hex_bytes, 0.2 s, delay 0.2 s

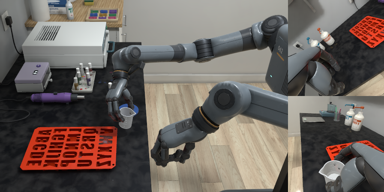R -57 716 916, 36 88 -32, -63 -3 -78, 43, tips 17 15 124, 26 75 125, 6 75 125, -14 42 56. L 82 562 546, 0 100 0, 100 0 4, 29, tips 17 -24 123, 26 -70 124, 6 -70 124, -13 -40 67. Camera 808, 1 57 82, 100 -2 0

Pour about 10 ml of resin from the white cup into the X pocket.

7D69238107086AA88EB78800800800800800800800800800800800800800800800800800800B19800800800800800800800800800800800800
